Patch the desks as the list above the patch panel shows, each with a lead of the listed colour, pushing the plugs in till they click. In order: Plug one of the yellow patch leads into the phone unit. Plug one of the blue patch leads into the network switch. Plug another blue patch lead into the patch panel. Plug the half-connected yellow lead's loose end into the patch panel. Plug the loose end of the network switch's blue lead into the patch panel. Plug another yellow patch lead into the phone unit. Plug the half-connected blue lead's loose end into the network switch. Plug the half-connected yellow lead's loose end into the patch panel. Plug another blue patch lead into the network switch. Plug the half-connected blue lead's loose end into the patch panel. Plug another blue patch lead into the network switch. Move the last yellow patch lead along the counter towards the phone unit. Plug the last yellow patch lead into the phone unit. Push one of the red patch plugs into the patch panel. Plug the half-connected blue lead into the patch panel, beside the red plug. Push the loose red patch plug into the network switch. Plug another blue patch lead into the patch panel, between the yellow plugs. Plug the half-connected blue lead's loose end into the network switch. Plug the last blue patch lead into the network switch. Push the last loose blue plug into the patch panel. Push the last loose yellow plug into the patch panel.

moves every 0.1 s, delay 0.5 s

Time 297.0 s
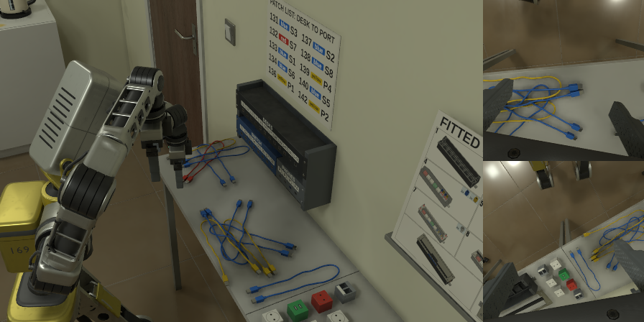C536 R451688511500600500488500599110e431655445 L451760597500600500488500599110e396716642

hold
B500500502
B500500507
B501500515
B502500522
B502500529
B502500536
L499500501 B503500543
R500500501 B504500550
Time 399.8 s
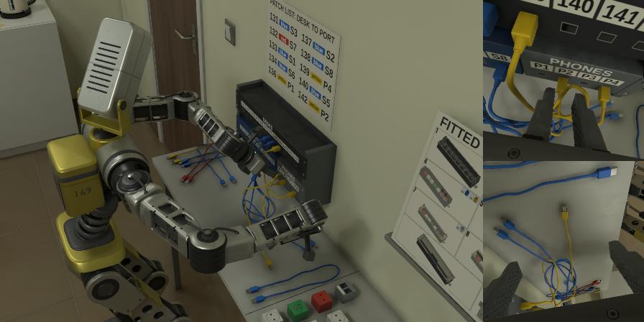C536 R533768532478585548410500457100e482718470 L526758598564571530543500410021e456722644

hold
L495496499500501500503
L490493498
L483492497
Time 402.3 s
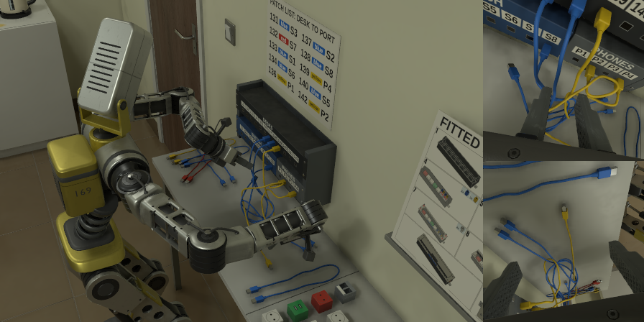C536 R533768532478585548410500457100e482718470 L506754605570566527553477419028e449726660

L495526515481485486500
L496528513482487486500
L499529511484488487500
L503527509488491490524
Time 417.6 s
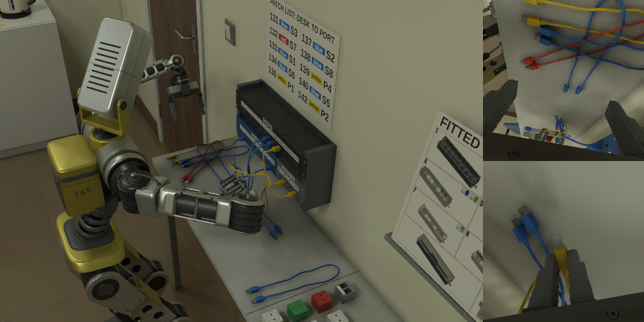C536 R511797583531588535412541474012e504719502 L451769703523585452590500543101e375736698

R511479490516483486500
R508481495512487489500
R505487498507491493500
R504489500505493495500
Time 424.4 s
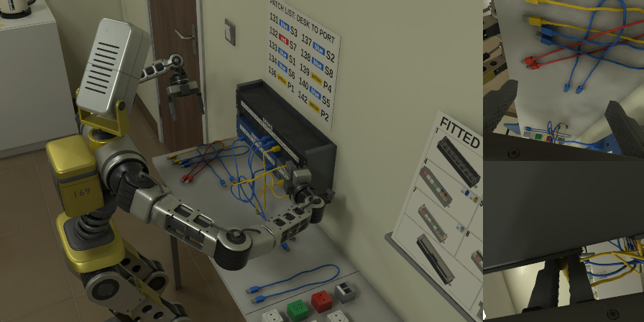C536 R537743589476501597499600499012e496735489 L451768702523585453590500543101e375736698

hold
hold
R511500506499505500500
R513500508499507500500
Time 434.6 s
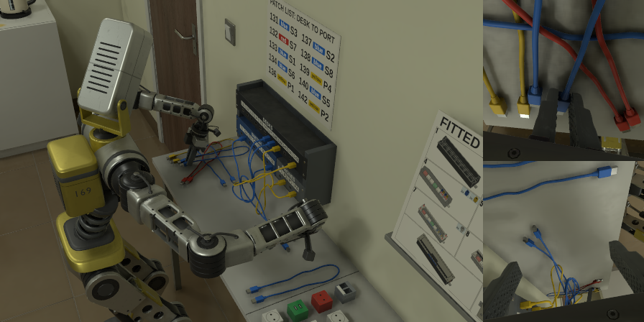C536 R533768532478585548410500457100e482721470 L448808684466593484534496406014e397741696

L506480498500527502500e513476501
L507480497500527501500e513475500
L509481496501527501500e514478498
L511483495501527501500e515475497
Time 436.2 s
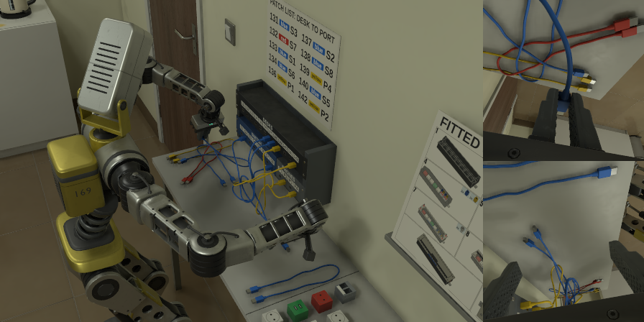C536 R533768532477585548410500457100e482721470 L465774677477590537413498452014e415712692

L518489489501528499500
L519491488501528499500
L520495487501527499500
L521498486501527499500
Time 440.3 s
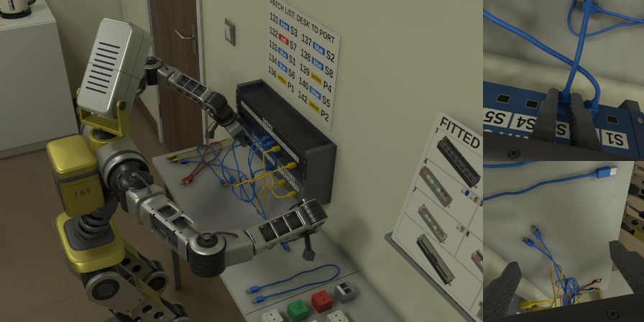C536 R532768532478585548410500457100e482721470 L503770659542589520458500591014e422712689

L506501503503500493500
L506502503505500489500
L505503503505500488500
L504502502504500489500
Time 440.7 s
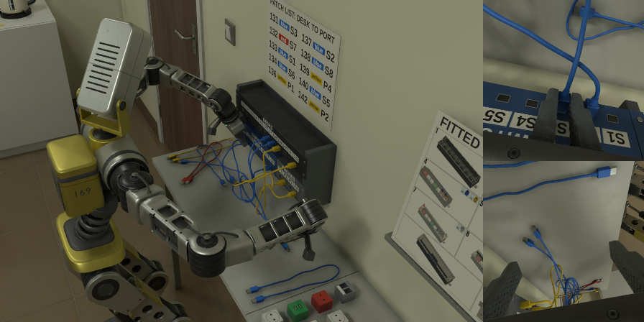C536 R533768532478585548410500457100e482721470 L503770659536592517458500591014e423711688

L504501502503500492500
hold
hold
L505500502
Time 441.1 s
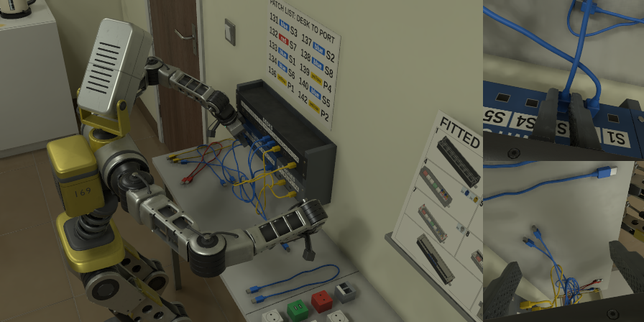C536 R533768532477585548410500457100e482721470 L504770660542588520458499591014e422712689

L507500503
L509500504
L511500505
L512500506500500498500
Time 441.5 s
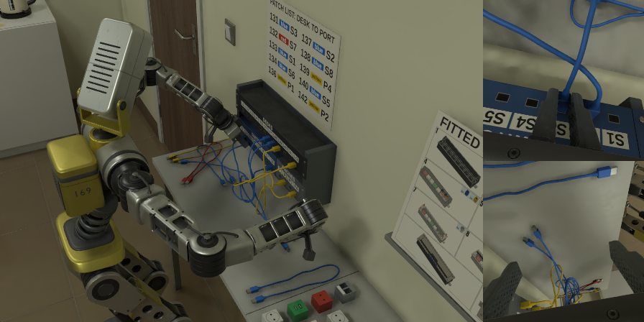C536 R533768532477585548410500457100e482721470 L504771660551583524458500591014e420713690

L514500507
hold
R502502501
L510500505
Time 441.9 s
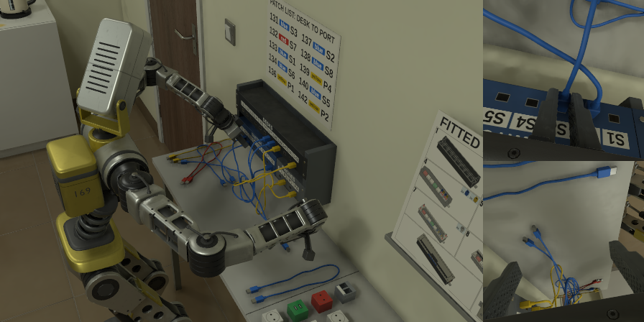C536 R532768532478585548410500457100e482721470 L504771660550583524458500591014e421713690

L507500504
hold
L507500504
hold
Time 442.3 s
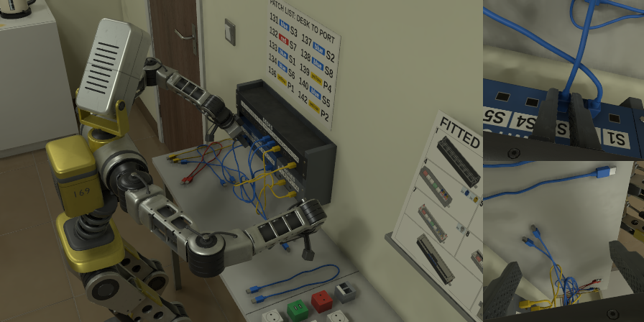C536 R532768532478585548410500457100e482721470 L504771660548584523458500591014e421713689

hold
L501501500500500500500
hold
hold
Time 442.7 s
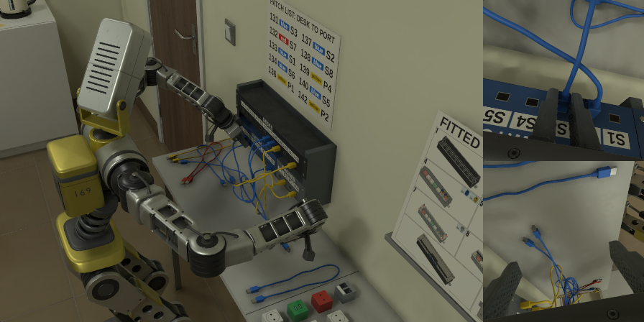C536 R532768532478585548410500457100e482721470 L504771660549584523458500591014e421713690

hold
L500500500500500500500
hold
hold
hold
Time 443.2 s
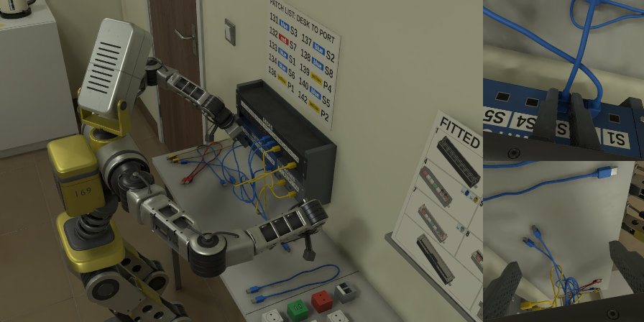C536 R533768532477585548410500457100e482721470 L504771660549584523457500590014e421713690

L500500500500500500510
L500500500500500500509
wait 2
L500499500500500499500
L501494501501500497500
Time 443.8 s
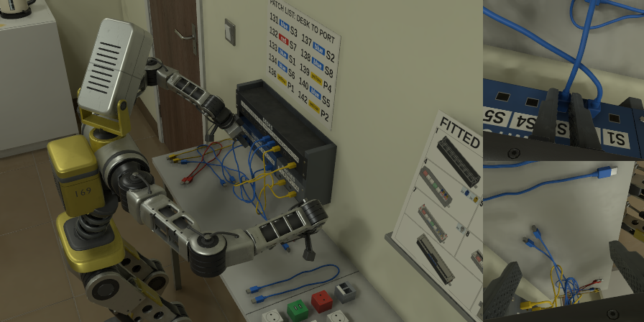C536 R533768532477585548410500457100e482721470 L504771660549584523457500591015e421713690

L500488501501499497500
L494482501501497499500
L487479501500494500505
L481481504500488500500
L478485508500482500500
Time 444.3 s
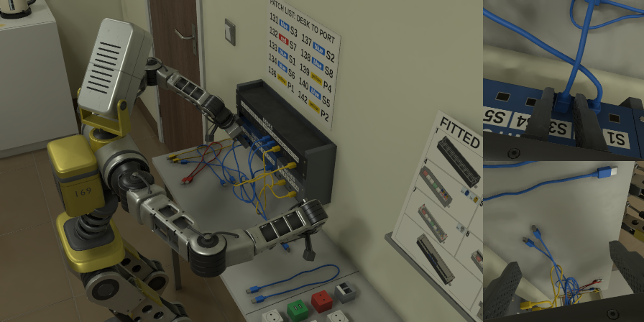C536 R533768532477585548410500457100e482721470 L504771660549584523457500591023e420713690

L476492513499477501500
L475498516499474501500
L474501517500472501500
L474501517500472501500
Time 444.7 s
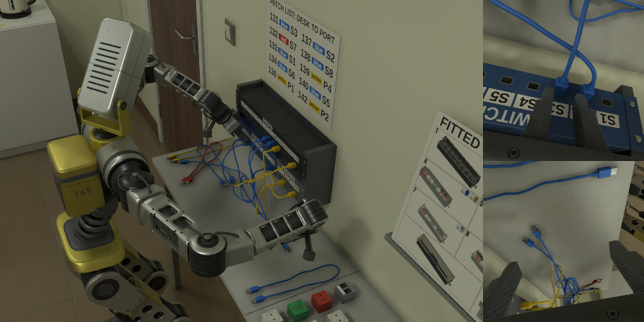C536 R533768532477585548410500457100e482721470 L501763660550582527451500587028e418709691

L475502515499472501500
L476505515499472501500
L477509514499472501500
L478513513500472501500e502500499
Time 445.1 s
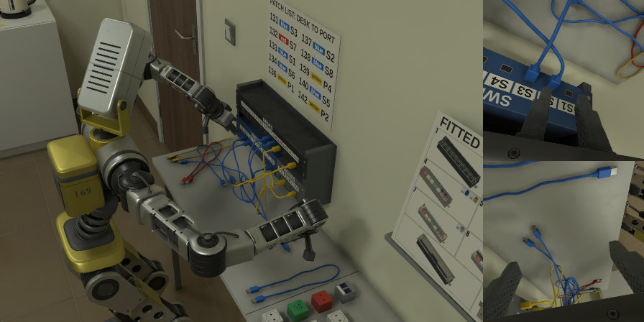C536 R533768532477585548410500457100e482721470 L492760665539583540428501569028e417707691

L479516511500472500500e504496497
L480517510499472500500e503493497
L480518510499472500500e501497499
L480518510499472500500e501504500
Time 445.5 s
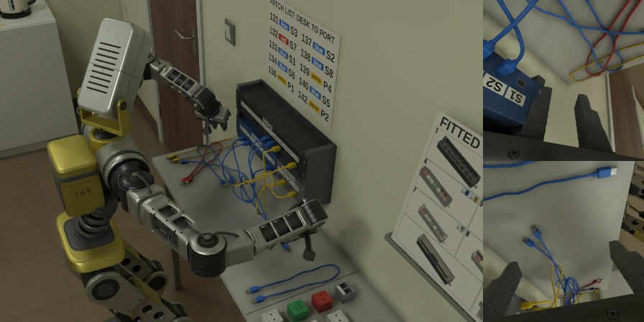C536 R533768532477585548410500457100e482721470 L481761672519584551406500533028e416708691

L480518509499472500500e499507502
L480518509499472500500e497502502
L480518509499472499500e495503503
L481518508500472499500e495509504
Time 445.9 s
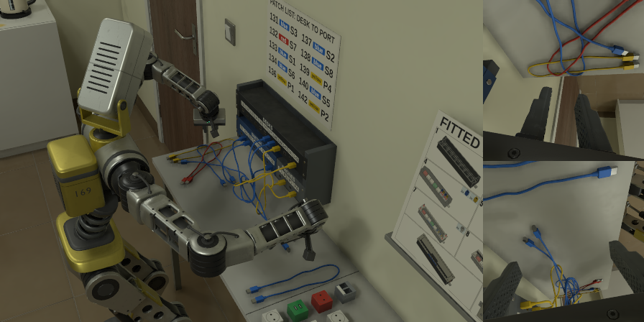C536 R533768532477585548410500457100e482721470 L471767677495584553400500492028e417707691

L481518507499472500500e493510505
L482519507499472500500
L482519507500472499500
L483520506500473499500
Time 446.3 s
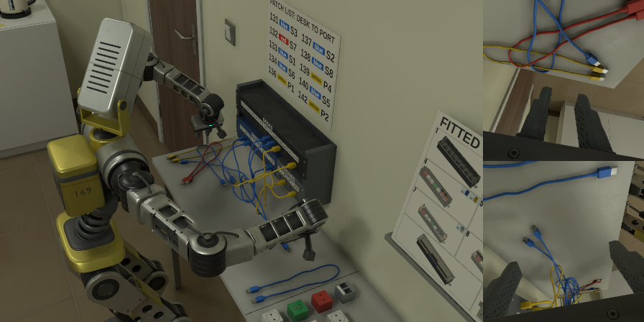C536 R533768532477585548410500457100e482721470 L463775681474585546413500452028e417708691

L485521506499474499500
L488522505499476499500
L491523503500480499500
L494523502500486500500
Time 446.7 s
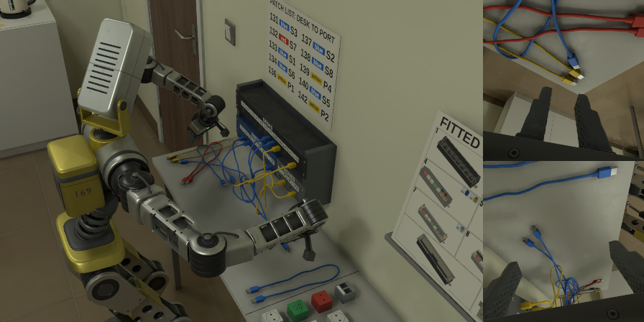C536 R533768532477585548410500457100e482721470 L454783684458586530441500420028e414712693

L497519501500492500500
L499514500
L500507500
L500502500500500500500
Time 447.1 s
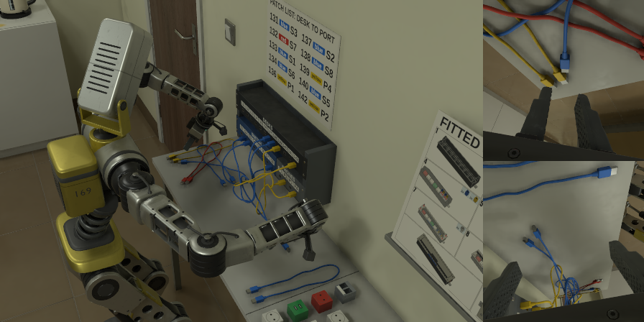C536 R533768532477585548410500457100e482721470 L448792687451586512476500403028e409718695

L500500500
hold
L499502500500500499500
L498508501500499496500
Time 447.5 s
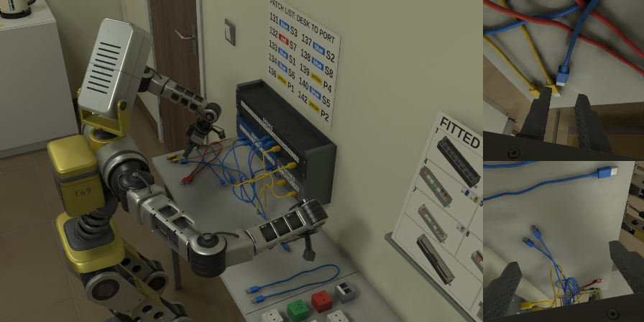C536 R533768532477585548410500457100e482721470 L446801687450587505490500400028e409722696

L497515502500498494500
L496519502500499494500
L496520502500499496500
L497516501
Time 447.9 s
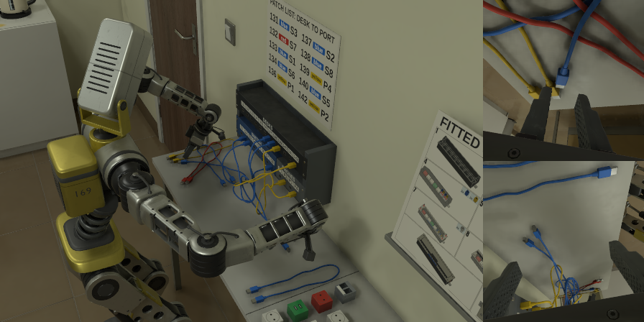C536 R533768532477585548410500457100e482721470 L446801687450587505490500400028e409722696

L499510501
L500504500500500499500
L500501500
hold
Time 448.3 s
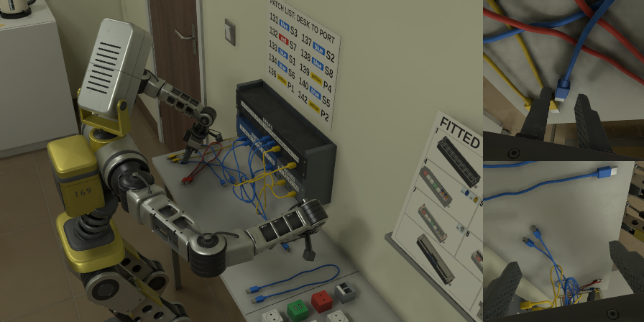C536 R533768532477585548410500457100e482721470 L444808688457590504492500400028e406724697

L500501500500500500472
hold
hold
hold
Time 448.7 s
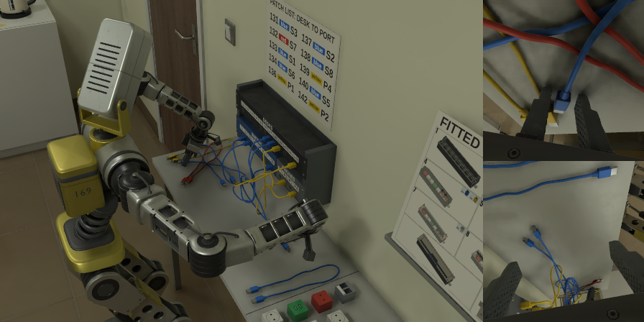C536 R533768532477585548410500457100e482721470 L444811688458591504493501400028e405726697

hold
hold
L500494501501500500500
L501487501501501500500
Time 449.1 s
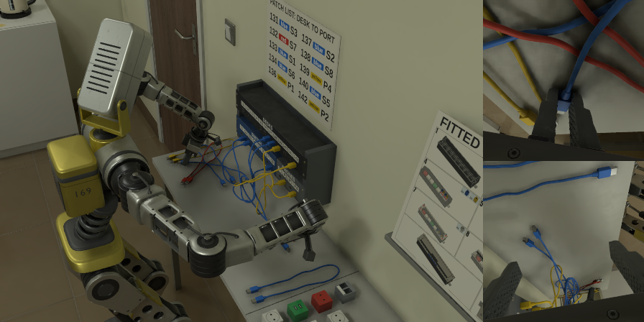C536 R533768532477585548410500457100e482721470 L444811688458591503493500400014e405726697

L502479499500504500500
L502473497500508501500
Re500500499 L502468495500513501500e499482501
L501466493500518501500
L501465491500523501500
L502465491500526501500
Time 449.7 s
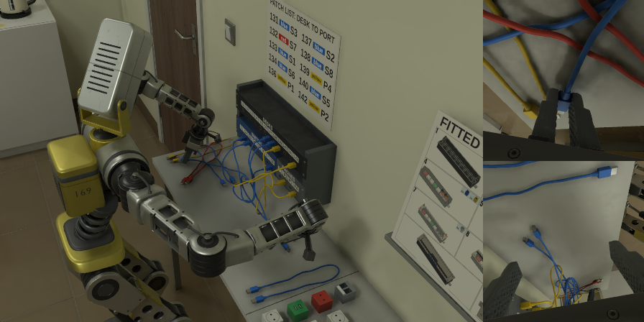C536 R533768532477585548410500457100e482721470 L444806688458591505490501400014e404724697

L502464491500527501500
L502465490500527501500
L503465490501527501500
L504465490501527501500
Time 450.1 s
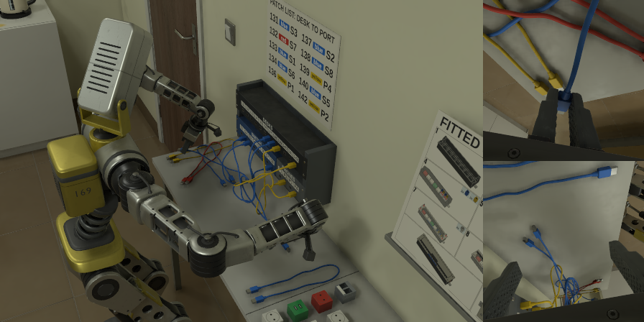C536 R533768532477585548410500457100e482721470 L445794686460590514469501405014e403718697

L505465489501527501500e499482497
L506465489500527501500e498475495
L508465489500527501500e499473493
L509466488501527501500e498477494
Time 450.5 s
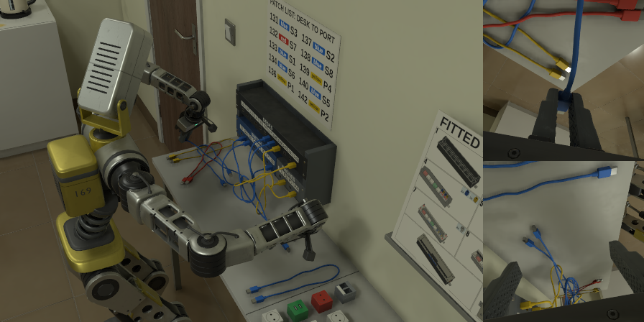C536 R533768532477585548410500457100e482721470 L446778682468590529434501425014e402711697

L509466488501527501500e497482495
L509466488501527501500e495485496
L510466488501526500500e494486496
L511467488501526500500
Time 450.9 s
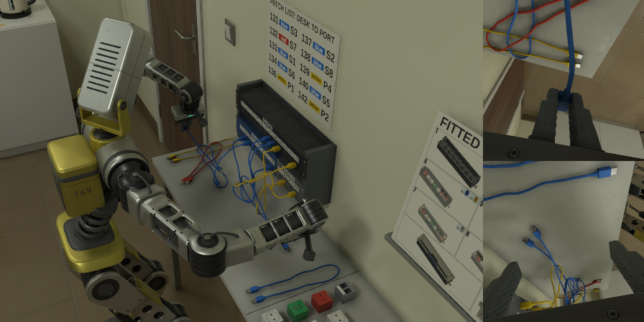C536 R533768532477585548410500457100e482721470 L449761676484589542407501463014e400700695

L515472489500527500500
L520478492500527500500
L528485497501527500500
L533492499501527500500
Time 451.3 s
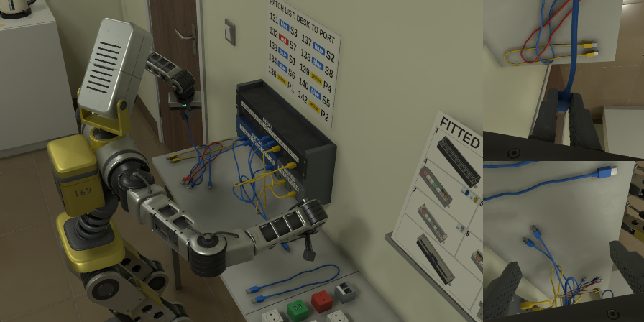C536 R533768532477585548410500457100e482721470 L452748672499588547400500498014e399694694

L537497501501528499500
L539499502501528499500
L540500502501527499500
L539502501501526499500
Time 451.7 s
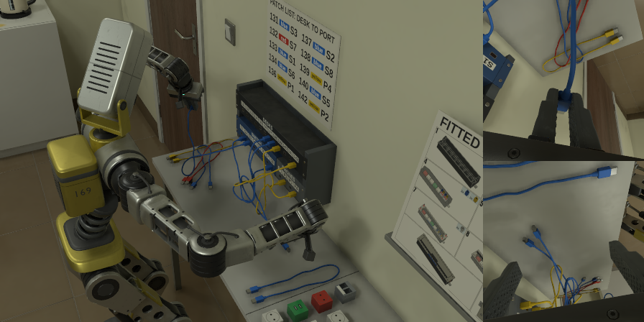C536 R533768532477585548410500457100e482721470 L460737668518588544407500537014e397691693

L534505501500522499500
L528509502500517499500
L521514503500512499500
L515517503500507500500
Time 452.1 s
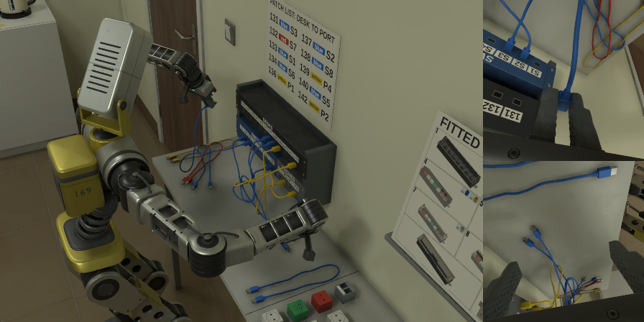C536 R533768532477585548410500457100e482721470 L478735668536587533433500574014e401694693

L509515503
L505511502
L502506501
L501502500
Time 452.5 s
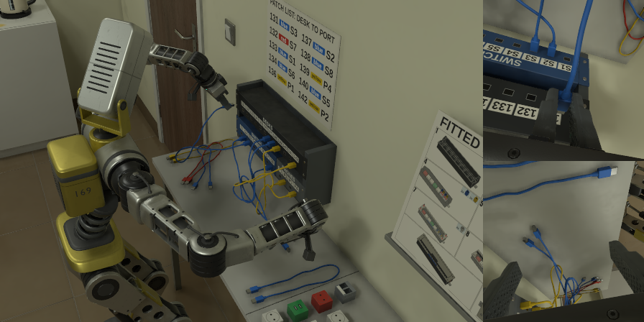C536 R533768532477585548410500457100e482721470 L490738669544587523454500589014e404697693

hold
hold
hold
hold
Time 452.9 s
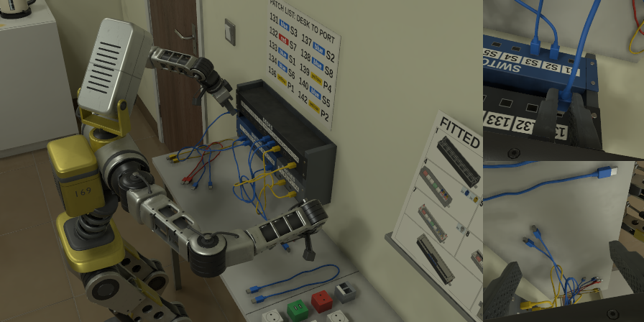C536 R533768532477585548410500457100e482721470 L494744670545587521457500590014e406700694

hold
hold
hold
L503500502
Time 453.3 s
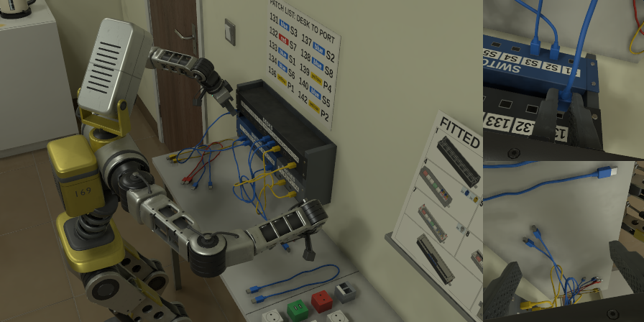C536 R533768532477585548410500457100e482721470 L494744670545587521457500590014e406700694

L506501503500501499500
L507501503
L506500503
L505500502
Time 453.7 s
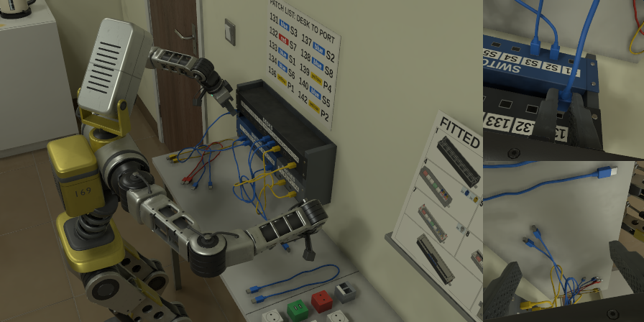C536 R533768532477585548410500457100e482721470 L494744670545587521457500590014e406700694

L504500502
L503500501
L502499501501500500500
hold
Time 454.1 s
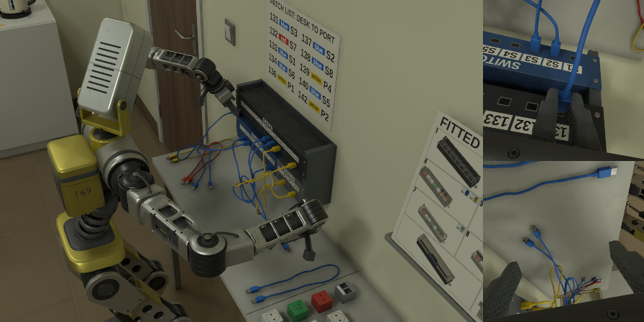C536 R533768532477585548410500457100e482721470 L496744671546587521458500591014e407701693

hold
hold
hold
L503499501
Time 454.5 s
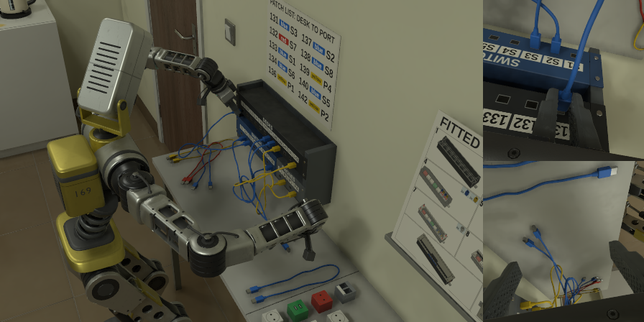C536 R533768532477585548410500457100e482721470 L497745672545587521458500591014e408701693

L505499502
L507499503
L509499504
L509498505
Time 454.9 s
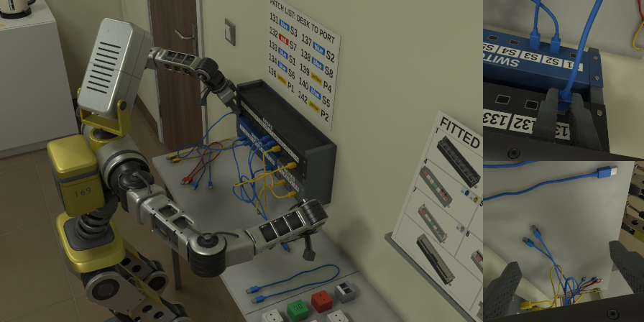C536 R533768532477585548410500457100e482721470 L497745672545587521458499591014e408701693

L510499505
L509499504
hold
L503499501
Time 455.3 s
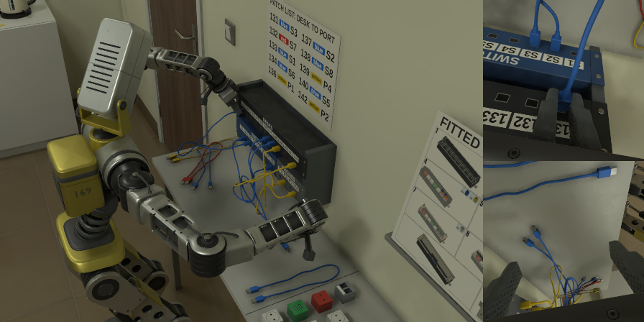C536 R533768532477585548410500457100e482721470 L498745672544587521458499591014e409701693

L500499500
hold
hold
L500498500500500499510
